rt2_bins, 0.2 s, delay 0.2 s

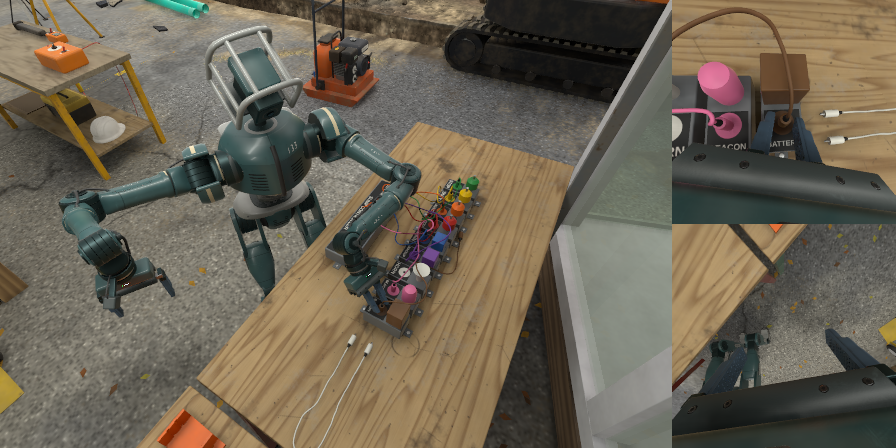R 399 -442 235, 0 0 -100, 0 -100 0, 110. L 591 107 75, 57 19 -80, 29 -96 -2, 27. Base. Camera 1022 -196 988, -62 27 -74, 44 90 -4

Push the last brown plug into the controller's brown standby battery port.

0 128 128 128 128 128 128 0 121 126 158 128 128 128 194 128 128 128
